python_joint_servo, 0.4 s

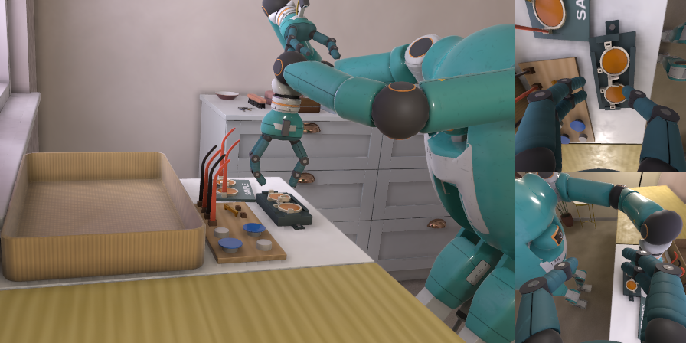R joints 64 63 -2 107 134 -90 51, 401 -150 334, -24 87 -44, 97 24 -5, 63, tips 0 -41 146, 12 39 146, -12 39 146. L joints 99 28 -63 83 -106 97 -113, 521 -22 78, 7 2 -100, -99 11 -7, 52, tips 0 41 146, 12 -29 147, -12 -27 147. Torso joints 414. Base. Camera 857 1116 432, -24 -93 -28, -97 23 7
right.servo_j([1.119, 1.099, -0.039, 1.860, 2.335, -1.566, 0.887])
right.gripper.move(0.063)
right.move_thumb(0.000, -0.041, 0.146)
right.move_index(0.012, 0.039, 0.146)
right.move_middle(-0.012, 0.039, 0.146)
left.servo_j([1.723, 0.487, -1.091, 1.455, -1.857, 1.694, -1.966])
left.gripper.move(0.052)
left.move_thumb(0.000, 0.041, 0.146)
left.move_index(0.012, -0.029, 0.147)
left.move_middle(-0.012, -0.027, 0.147)
torso.move(0.414)
base.move(0.000, 0.000, 0.000)

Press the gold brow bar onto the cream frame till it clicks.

right.gripper.move(0.059)
right.move_thumb(0.000, -0.039, 0.146)
right.move_index(0.012, 0.038, 0.147)
right.move_middle(-0.012, 0.038, 0.147)
left.servo_j([1.728, 0.498, -1.093, 1.422, -1.885, 1.680, -1.927])
left.gripper.move(0.023)
left.move_thumb(0.000, 0.022, 0.146)
left.move_index(0.012, -0.017, 0.147)
left.move_middle(-0.012, -0.016, 0.147)
